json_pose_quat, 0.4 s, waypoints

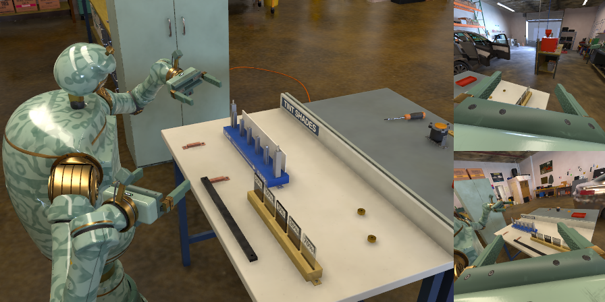R 253 -350 478, 59 81 -7, 81 -58 3, 110. L 403 154 454, 57 -82 -7, -81 -55 -20, 110. Base. Camera 273 -1168 1025, 13 85 -51, 99 -16 -2
{"right": {"position": [0.253, -0.350, 0.478], "rotation": [0.300, -0.646, -0.343, -0.613], "gripper": 0.110}, "left": {"position": [0.403, 0.154, 0.454], "rotation": [0.252, 0.612, -0.401, 0.633], "gripper": 0.110}, "base": [0.000, 0.000, 0.000]}

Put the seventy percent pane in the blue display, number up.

{"right": {"position": [0.255, -0.350, 0.478], "rotation": [0.300, -0.646, -0.343, -0.612]}, "left": {"position": [0.404, 0.155, 0.453], "rotation": [0.253, 0.612, -0.401, 0.633]}, "base": [0.012, 0.076, -0.249]}
